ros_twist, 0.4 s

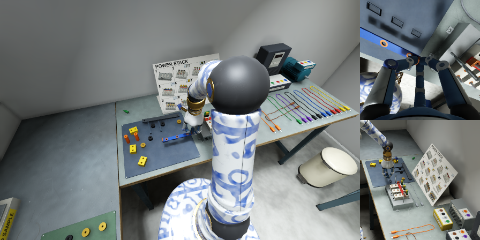R 445 -18 79, 1 0 -100, 8 -100 0, 0, tips 0 -12 145, 5 2 145, -4 2 146. Base. Camera 16 135 690, 64 -13 -76, -20 -98 0

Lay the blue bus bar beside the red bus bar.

twist: {linear: {x: 0.033, y: -0.142, z: 0.144}, angular: {x: 0.00, y: -0.01, z: 0.01}}
gripper: {position: 0.049}
thumb: {thumb_x: 0.000, thumb_y: 0.000, thumb_z: 0.000}
index: {index_x: 0.000, index_y: 0.000, index_z: 0.000}
middle: {middle_x: 0.000, middle_y: 0.000, middle_z: 0.000}
cmd_vel: {linear: {x: 0.000, y: 0.000}, angular: {z: 0.000}}
